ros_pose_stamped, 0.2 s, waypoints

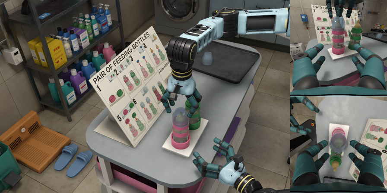R 532 -86 179, 1 0 -100, 89 -45 0, 53, tips 19 -34 131, 19 35 131, -19 35 130, -19 -33 130. L 467 24 78, 52 -86 0, -86 -52 0, 72, tips 19 44 131, 19 -44 131, -19 -44 131, -19 44 131. Base. Camera 666 613 832, -2 -77 -64, -99 9 -7
right_pose: {position: {x: 0.5318, y: -0.0855, z: 0.1787}, orientation: {x: 0.853, y: 0.522, z: 0.003, w: 0.001}}
right_gripper: {position: 0.0526}
right_thumb: {thumb_x: 0.0189, thumb_y: -0.0337, thumb_z: 0.1306}
right_index: {index_x: 0.0186, index_y: 0.0351, index_z: 0.1307}
right_middle: {middle_x: -0.0186, middle_y: 0.0350, middle_z: 0.1304}
right_ring: {ring_x: -0.0186, ring_y: -0.0333, ring_z: 0.1305}
left_pose: {position: {x: 0.4665, y: 0.0239, z: 0.0777}, orientation: {x: 0.616, y: -0.348, z: 0.615, w: 0.348}}
left_gripper: {position: 0.0719}
left_thumb: {thumb_x: 0.0186, thumb_y: 0.0439, thumb_z: 0.1312}
left_index: {index_x: 0.0186, index_y: -0.0443, index_z: 0.1314}
left_middle: {middle_x: -0.0186, middle_y: -0.0443, middle_z: 0.1315}
left_ring: {ring_x: -0.0186, ring_y: 0.0440, ring_z: 0.1309}
base: {forward: 0.0000, left: 0.0000, turn_left: 0.000}

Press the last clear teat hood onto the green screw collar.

right_pose: {position: {x: 0.5151, y: -0.1251, z: 0.2153}, orientation: {x: 0.853, y: 0.522, z: 0.002, w: 0.000}}
right_gripper: {position: 0.0548}
right_thumb: {thumb_x: 0.0185, thumb_y: -0.0352, thumb_z: 0.1312}
right_index: {index_x: 0.0186, index_y: 0.0355, index_z: 0.1317}
right_middle: {middle_x: -0.0186, middle_y: 0.0350, middle_z: 0.1312}
right_ring: {ring_x: -0.0186, ring_y: -0.0348, ring_z: 0.1312}
left_pose: {position: {x: 0.4662, y: 0.0241, z: 0.0777}, orientation: {x: 0.617, y: -0.348, z: 0.615, w: 0.348}}
left_gripper: {position: 0.0720}
left_thumb: {thumb_x: 0.0186, thumb_y: 0.0447, thumb_z: 0.1315}
left_index: {index_x: 0.0186, index_y: -0.0441, index_z: 0.1314}
left_middle: {middle_x: -0.0186, middle_y: -0.0449, middle_z: 0.1313}
left_ring: {ring_x: -0.0186, ring_y: 0.0441, ring_z: 0.1309}
base: {forward: -0.0001, left: 0.0000, turn_left: 0.000}
